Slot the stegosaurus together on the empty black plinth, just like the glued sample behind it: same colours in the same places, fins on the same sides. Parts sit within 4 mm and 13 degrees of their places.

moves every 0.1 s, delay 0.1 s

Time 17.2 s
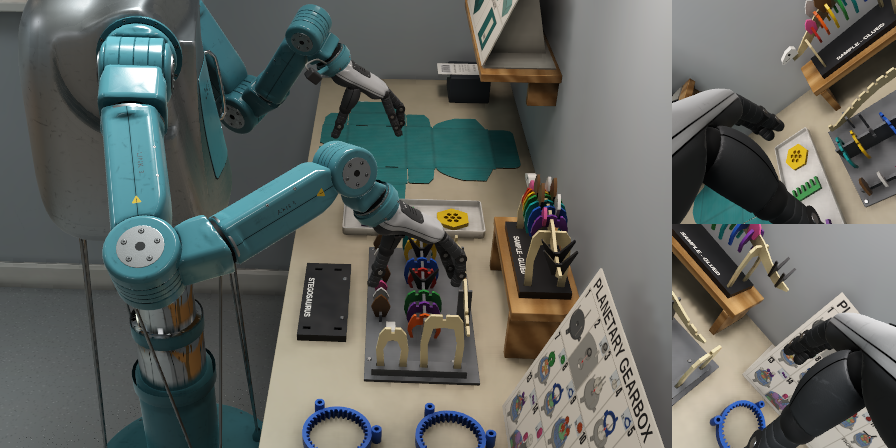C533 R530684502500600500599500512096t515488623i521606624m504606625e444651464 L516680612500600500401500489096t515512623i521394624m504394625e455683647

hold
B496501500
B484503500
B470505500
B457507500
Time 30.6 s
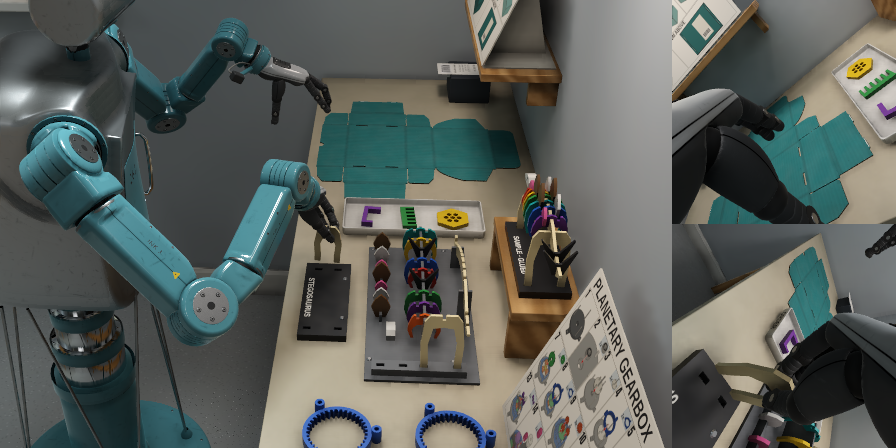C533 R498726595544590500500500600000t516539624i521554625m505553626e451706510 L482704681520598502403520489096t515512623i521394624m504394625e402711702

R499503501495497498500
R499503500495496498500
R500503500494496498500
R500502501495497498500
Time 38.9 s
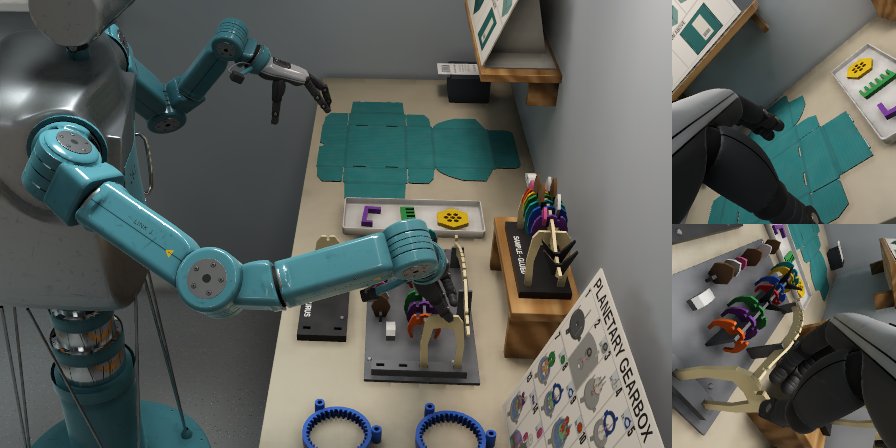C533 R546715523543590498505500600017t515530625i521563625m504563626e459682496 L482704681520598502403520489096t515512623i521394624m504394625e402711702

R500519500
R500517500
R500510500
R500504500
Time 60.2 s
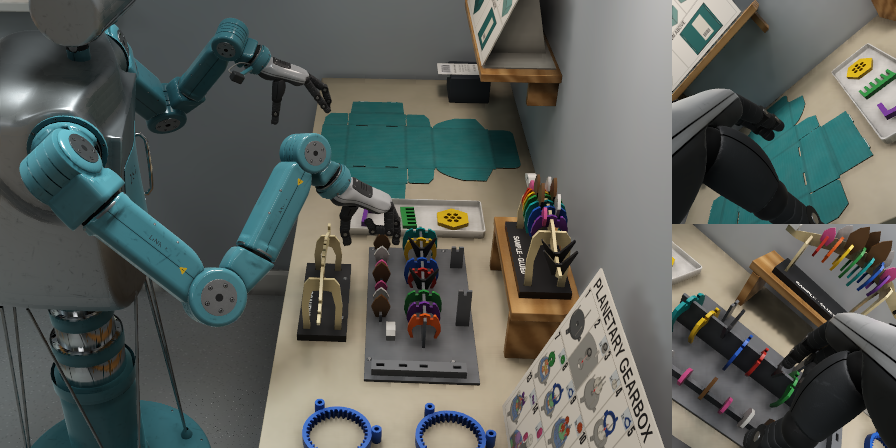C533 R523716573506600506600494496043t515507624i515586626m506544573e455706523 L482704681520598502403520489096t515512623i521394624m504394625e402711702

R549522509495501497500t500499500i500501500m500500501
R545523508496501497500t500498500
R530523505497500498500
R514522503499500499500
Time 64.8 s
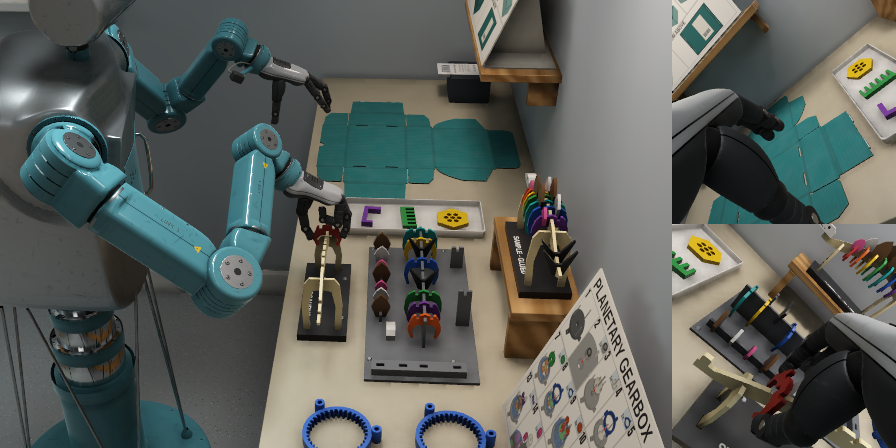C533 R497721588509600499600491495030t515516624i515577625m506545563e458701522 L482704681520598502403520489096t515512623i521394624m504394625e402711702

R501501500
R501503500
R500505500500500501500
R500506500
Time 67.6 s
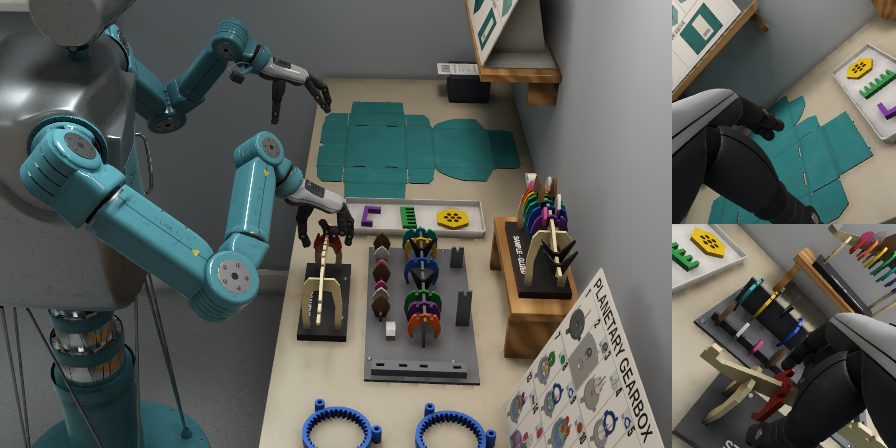C533 R497724588508600499600492495042t515507624i515586625m506543574e458702522 L482704681520598502403520489096t515512623i521394624m504394625e402711702

R502463498
R509462491t500497500i500504500
R520473480e509483486
R528490470e503488473
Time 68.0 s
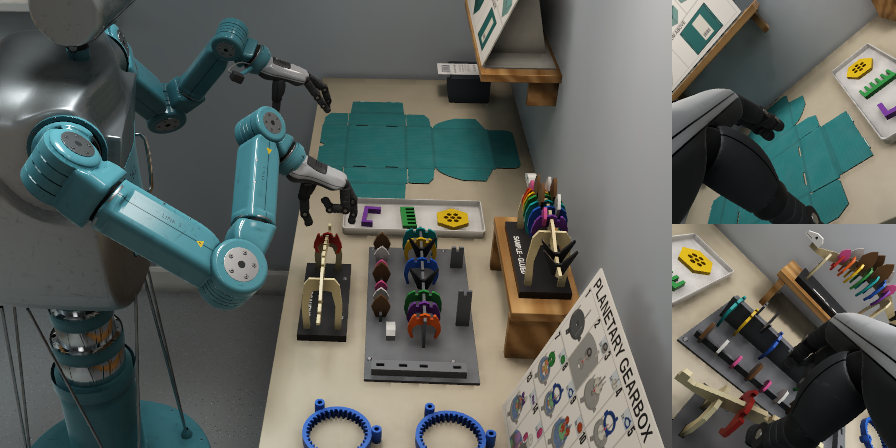C533 R501710584508600499600492495045t515505624i515589625m506543574e462696521 L482704681520598502403520489096t515512623i521394624m504394625e402711702

R533505465e496495468
R534514464e491499468
R534516465500500499500e490499470
R534516465
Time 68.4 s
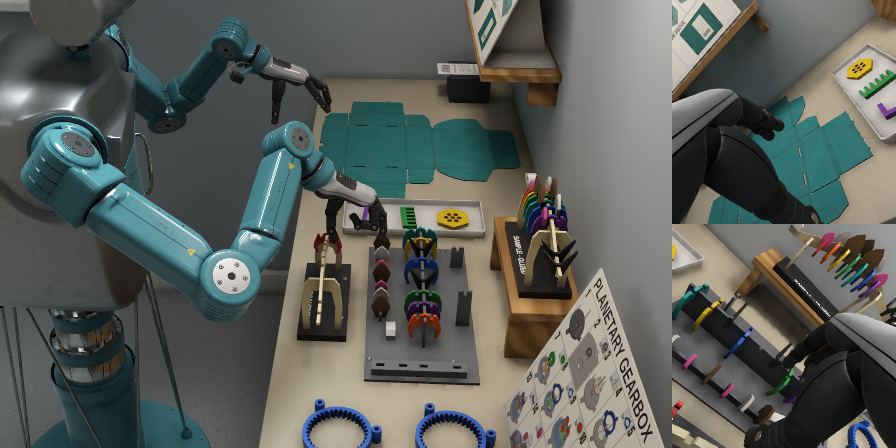C533 R515714569508600499600492495046t515505624i515590625m506543574e459695508 L482704681520598502403520489096t515512623i521394624m504394625e402711702

R533517465
R533516465
R533516465
R533516465
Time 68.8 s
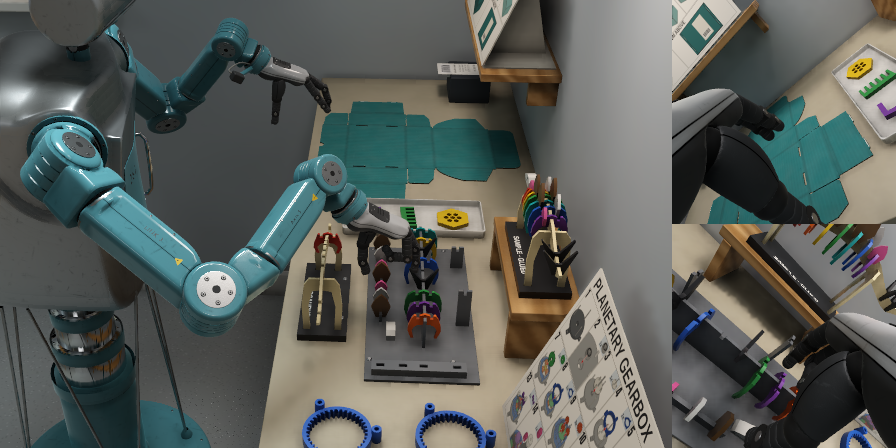C533 R529721554508600499600492495046t515505624i515590625m506543574e456694500 L482704681520598502403520489096t515512623i521394624m504394625e402711702

R533516465
R527515472
R517514482
R508510492
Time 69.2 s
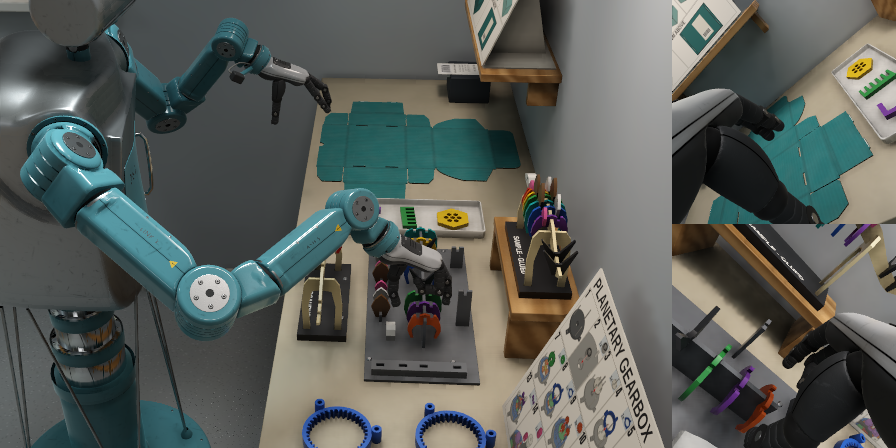C533 R540728542508600499600492495046t515505624i515590625m506543574e455693498 L482704681520598502403520489096t515512623i521394624m504394625e402711702

R503505497
hold
hold
R499509500
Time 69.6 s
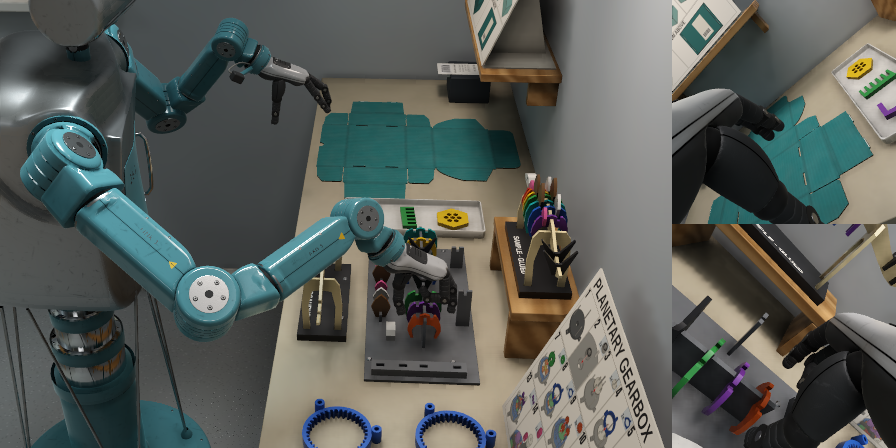C533 R540729542508600499600492495046t515505624i515590625m506543574e455693498 L482704681520598502403520489096t515512623i521394624m504394625e402711702

R499517500
R499521500e496505500
R500518501e497504500
R500511500
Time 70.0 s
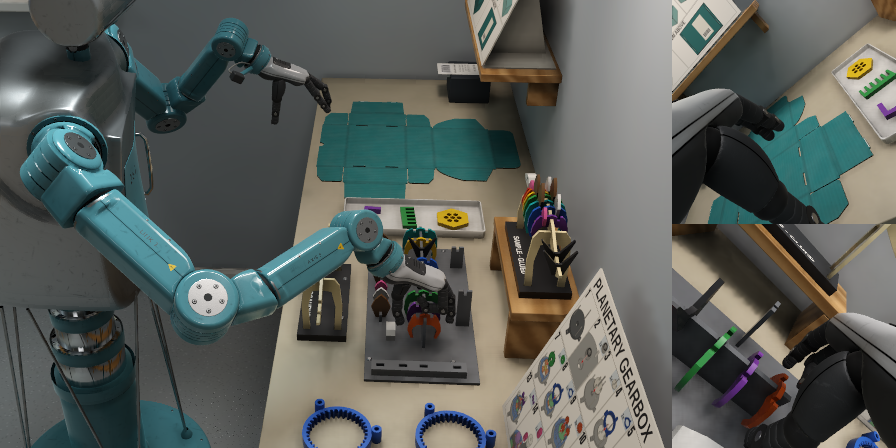C533 R540737542508600499600492495046t515505624i515590625m506543574e453695498 L482704681520598502403520489096t515512623i521394624m504394625e402711702

R500505500
hold
Rt500504500i500496500
Rt500509500i500490500
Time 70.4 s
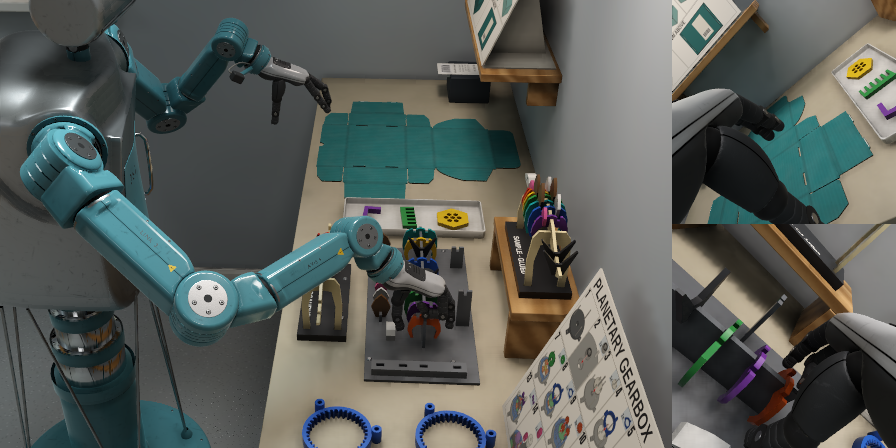C533 R540737542508600499600492495046t515505624i515589625m506543574e453696499 L482704681520598502403520489096t515512623i521394624m504394625e402711702

Rt500503500i500496500
Rt500506500i500495500
Rt500501500
Rt500504500i500495500
Rt500499500i500499500
Rt500504500i500495500
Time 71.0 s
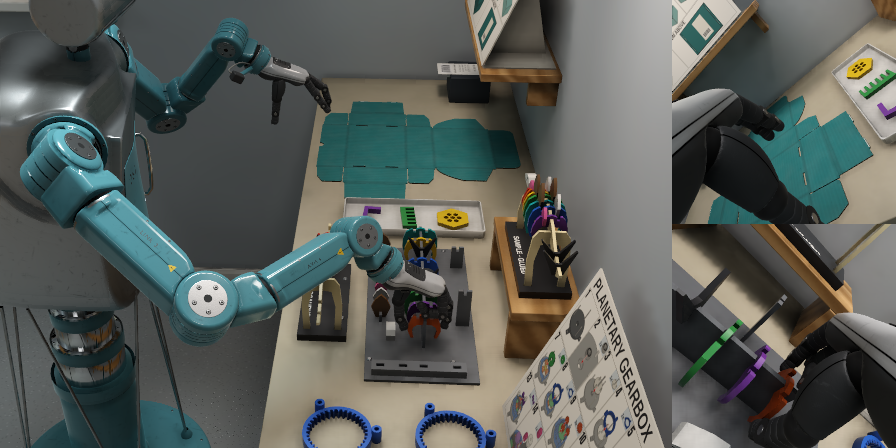C533 R540737542508600499600492495035t515512624i515580625m506543574e453696499 L482704681520598502403520489096t515512623i521394624m504394625e402711702

Rt501510499i501491499m500500497
Rt501514499i501487499
R500499500m500500497
R500495500t500514499i501486499m500500497
R500489500i501486498m500500497
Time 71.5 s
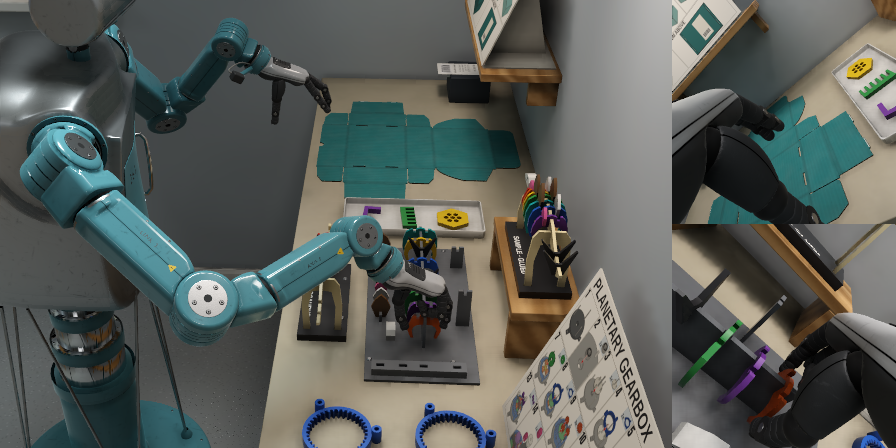C533 R540737542508600499600492495033t515513624i515579625m506543570e453696499 L482704681520598502403520489096t515512623i521394624m504394625e402711702

R500481500m500500497
R499474501t501514498m500500497
R493466506
R486463513m500500497
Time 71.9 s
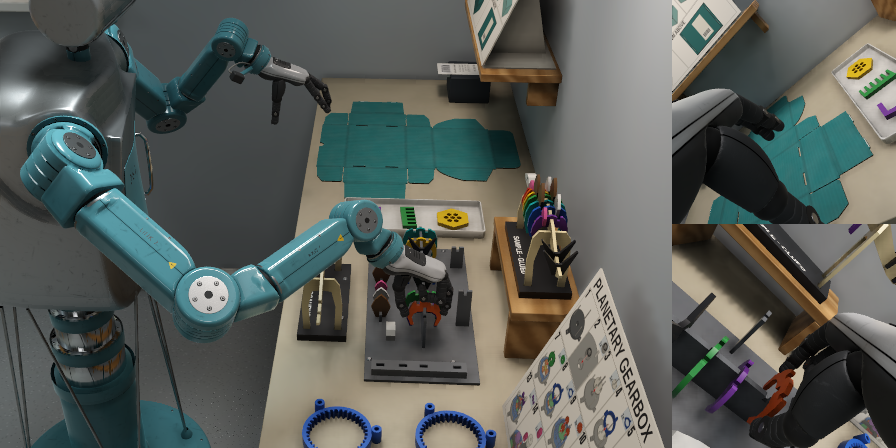C533 R539726543509600499600491495033t515513624i515579625m506543566e455693498 L482704681520598502403520489096t515512623i521394624m504394625e402711702

R476468523
R468478530
R464483533500500500500m500501498e504500507
R464484533
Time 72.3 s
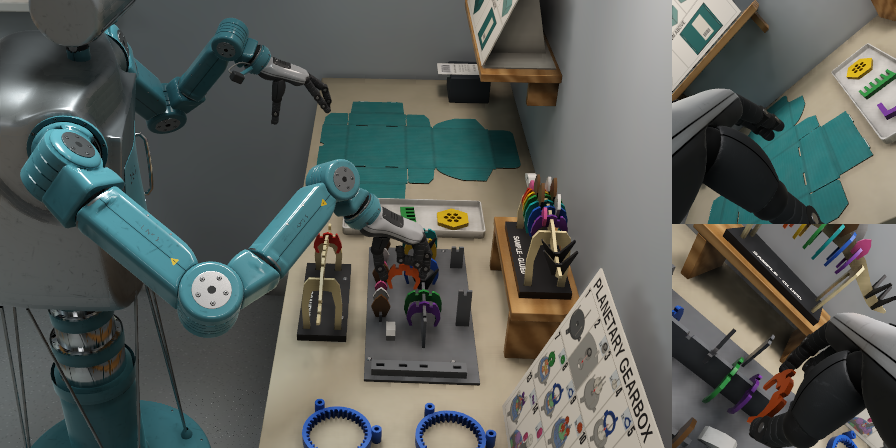C533 R527715554509600499599491495033t515513624i515579625m506544564e456692499 L482704681520598502403520489096t515512623i521394624m504394625e402711702

R464483533
R463484534
R464484534
R464485533
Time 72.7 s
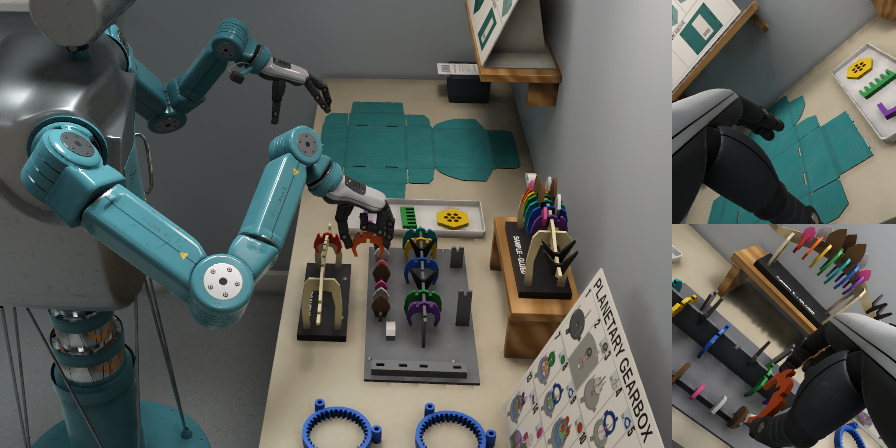C533 R510708570509600500599491495033t515513624i515579625m506544563e460693507 L482704681520598502403520489096t515512623i521394624m504394625e402711702

R464489534
R465497532e507502528
R474516524e500508516
R485532513e492515504
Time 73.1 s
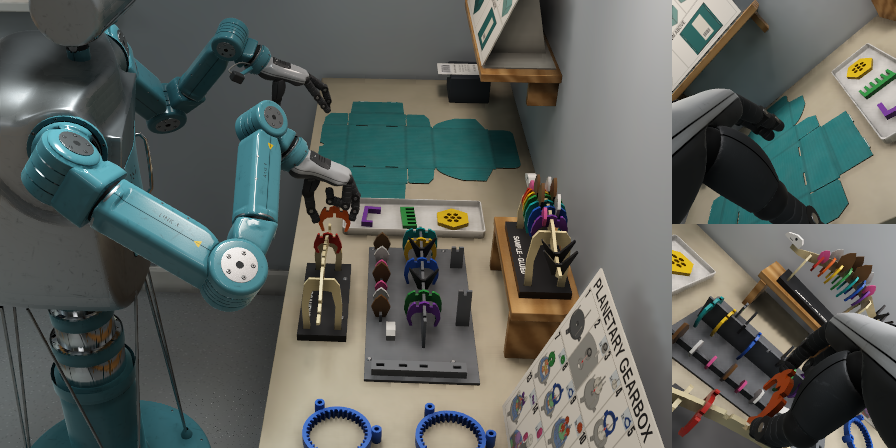C533 R499708582509600499599491495033t515513624i515579625m506544563e462694517 L482704681520598502403520489096t515512623i521394624m504394625e402711702

R494534505e489516497
R499525501e491511495
R500513500e495505497
R500505500e498502498
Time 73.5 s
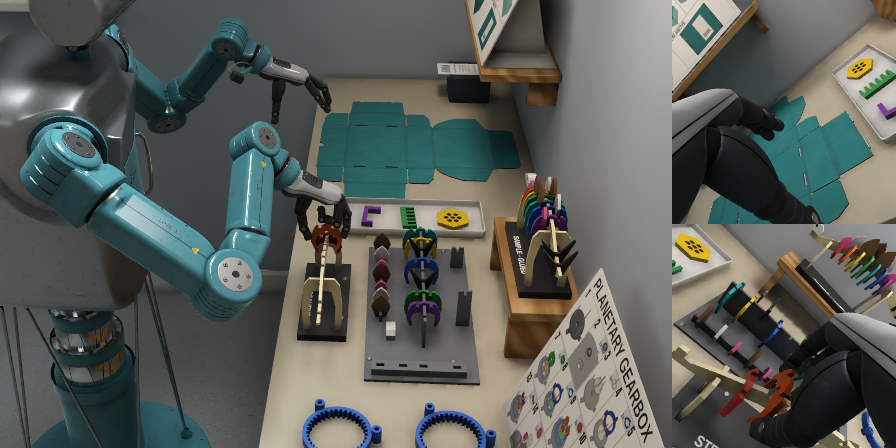C533 R497719583509600499599491495033t515513624i515579625m506544563e459699516 L482704681520598502403520489096t515512623i521394624m504394625e402711702

hold
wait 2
R501501500
R501503500500500499500
R500505500
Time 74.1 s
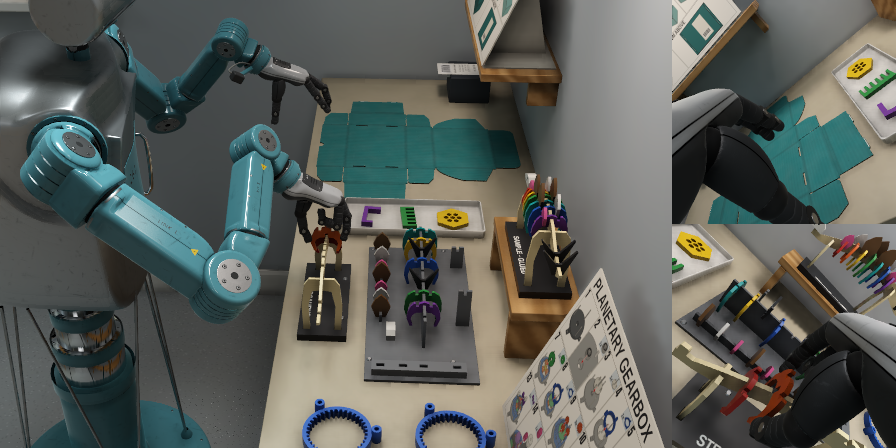C533 R497720583509600499599491495033t515513624i515579625m506544563e458700516 L482704681520598502403520489096t515512623i521394624m504394625e402711702

R500505500
R500505500
R500506500
R500507500
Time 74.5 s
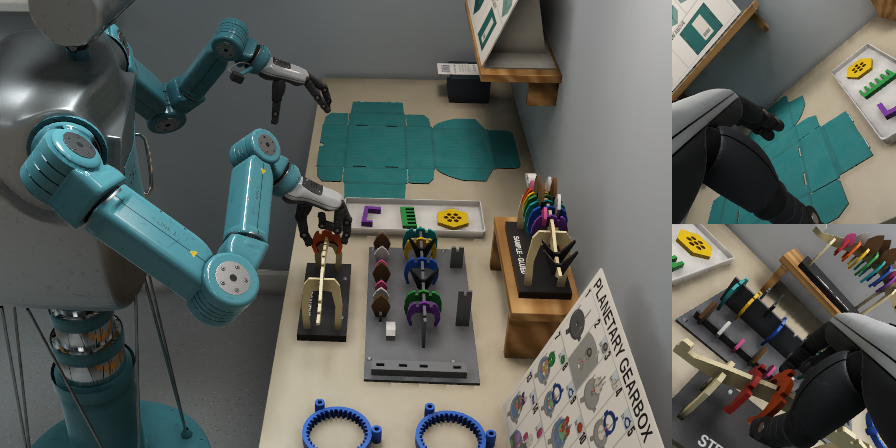C533 R497722583510600499599490495033t515513624i515579625m506544563e458701516 L482704681520598502403520489096t515512623i521394624m504394625e402711702

R500506500
R500504500
hold
hold
